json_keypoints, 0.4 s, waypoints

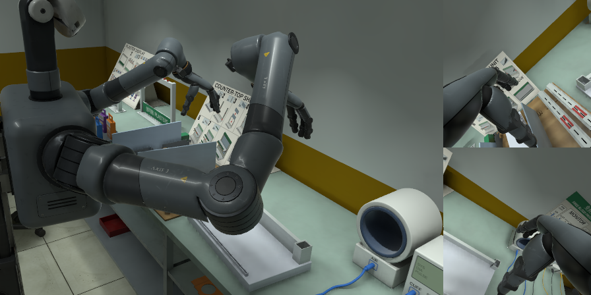R 540 -184 386, 0 0 -100, 100 0 0, 96, tips 17 -13 122, 29 106 123, 6 107 125, -18 107 121. L 545 266 294, 0 0 -100, -100 0 0, 96, tips 17 13 122, 29 -106 123, 6 -107 125, -18 -107 121. Base. Camera -34 -959 764, 44 80 -41, 89 -46 5
{"right": {"points": [540.1, -183.8, 506.3, 482.0, -184.0, 386.3, 598.0, -183.9, 386.2], "thumb": [16.8, -12.7, 121.9], "index": [29.1, 106.0, 123.5], "middle": [5.6, 107.0, 124.6], "ring": [-18.0, 106.8, 121.1]}, "left": {"points": [545.3, 266.4, 413.5, 487.3, 266.3, 293.5, 603.3, 266.2, 293.5], "thumb": [16.8, 12.6, 122.0], "index": [29.1, -106.0, 123.5], "middle": [5.6, -106.9, 124.6], "ring": [-18.0, -107.0, 121.0]}, "base": [0.0, 0.0, 0.000]}

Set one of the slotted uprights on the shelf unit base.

{"right": {"points": [539.6, -186.5, 506.1, 481.5, -186.5, 386.1, 597.5, -186.4, 386.0]}, "left": {"points": [546.2, 264.2, 413.0, 488.2, 264.2, 293.1, 604.2, 264.2, 293.0]}, "base": [0.0, 0.0, 0.047]}
